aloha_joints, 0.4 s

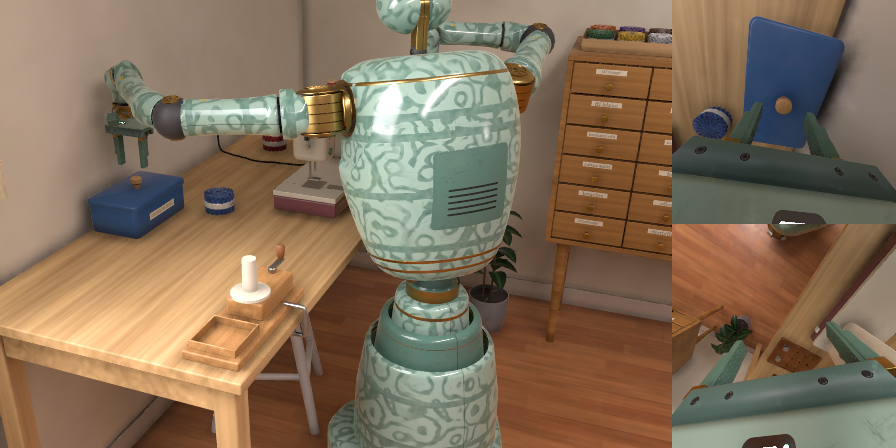R joints 120 52 -96 116 -114 112 -153, 464 -227 228, 0 0 -100, 1 100 0, 110. L joints 92 70 -71 65 123 -119 -11, 517 583 164, -1 1 -100, 71 70 0, 57. Torso joints 225. Base. Camera -1335 834 804, 83 -37 -41, -40 -92 0
[1.602, 1.218, -1.233, 1.140, 2.139, -2.076, -0.185, 0.52, 2.095, 0.914, -1.680, 2.018, -1.992, 1.956, -2.676, 1.00, 0.225, 0.000, 0.000, 0.000]

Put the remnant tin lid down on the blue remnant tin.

[1.678, 1.360, -1.231, 1.339, 2.294, -2.246, -0.020, 0.56, 2.094, 0.913, -1.681, 2.016, -1.993, 1.955, -2.676, 1.00, 0.225, 0.000, 0.000, 0.000]
